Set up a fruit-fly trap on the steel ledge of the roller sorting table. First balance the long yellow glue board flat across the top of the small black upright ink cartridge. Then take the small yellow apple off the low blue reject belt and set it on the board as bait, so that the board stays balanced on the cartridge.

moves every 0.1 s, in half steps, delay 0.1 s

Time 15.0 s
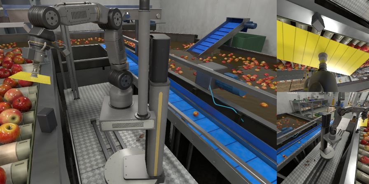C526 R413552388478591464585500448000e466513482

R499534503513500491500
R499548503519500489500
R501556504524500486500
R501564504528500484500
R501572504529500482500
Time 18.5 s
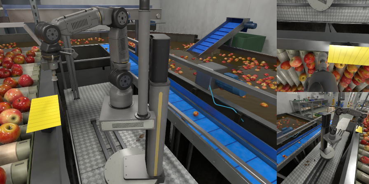C526 R410570430490599505562510422040e473512490

R491498603503526508500
R489498604501526509500
R490500606501526509500
R491500603501526509500e546510529
R491500603501526509500e544512525
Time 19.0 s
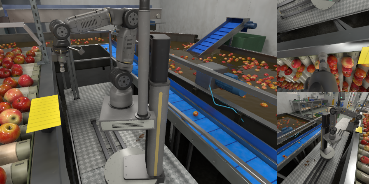C526 R407570462483598509536515408040e490514501

R492500605500526510500e544514518
R492500605500526510500e542512512
R492500605500526510500e536510507
R491498603501526512500e531510503
R491498603501526512500
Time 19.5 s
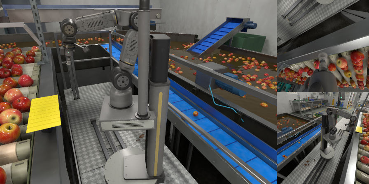C526 R405570491476596513511516402040e501517505

R491500603498526511500
R491500603498526511500
R491500603498526511500
R491500603498524511500
R491500601496524512500
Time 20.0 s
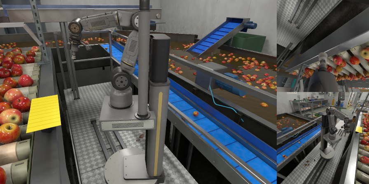C526 R402570519470594517486513402040e504518503

R493500592498522511500
R493498575498518508500
R495500549499512506500
R499500523501506504500
hold
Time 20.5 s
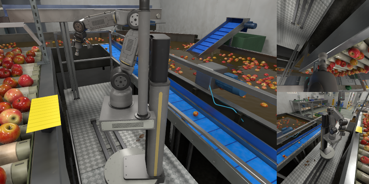C526 R401570536467592519471510405040e501516502

hold
hold
hold
R501500497
hold
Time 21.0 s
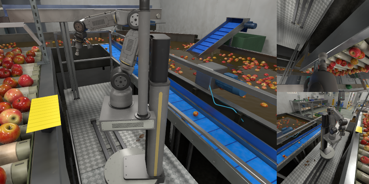C526 R401570536466592520471510405040e501516502

hold
hold
B500499499
B500498495
B501498490
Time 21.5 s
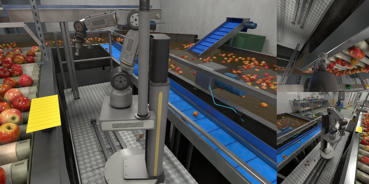C526 R401570537466592520470510405040e501516502

B502497484
R499500498 B501496478
B502495473
B503494468
B503492463
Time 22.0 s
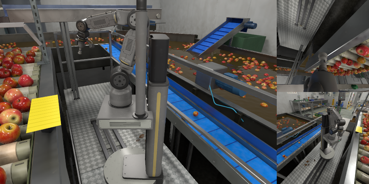C526 R404570547468592523462510408040e500516503

B505490457
B506489453
B506488448
B508488444
B510487440
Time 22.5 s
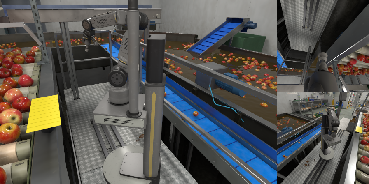C526 R412570568473592529446510417040e498517507

B510485437
B512484433
B515484429
B517483426
B519483424
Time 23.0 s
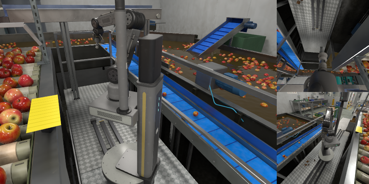C526 R424570592480592534428510431040e495516512

B521484422
B523484419
B524485418
B526486417
B528488416
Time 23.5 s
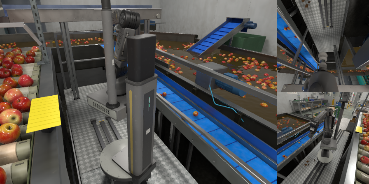C526 R447570622493592539409510459040e487516524

B529489415
B529491415
B529493415
B529495416
B529498417
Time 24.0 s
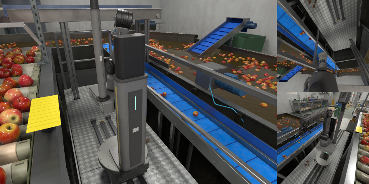C526 R472570641505592539401510491040e478516535

B529499418
B528500419
B526503421
B524504424
B522504427
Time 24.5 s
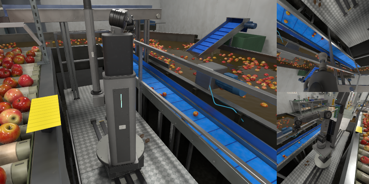C526 R494570649517592536403510521040e468516546

B520506430
B519507432
B517507436
B515507441
B513506444
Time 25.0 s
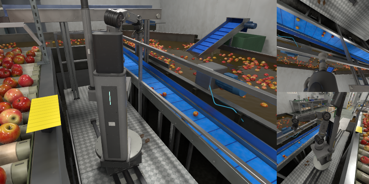C526 R512570647525592530411510545040e461516554

B511506449
B509506453
B508506458
B506505463
B505504468
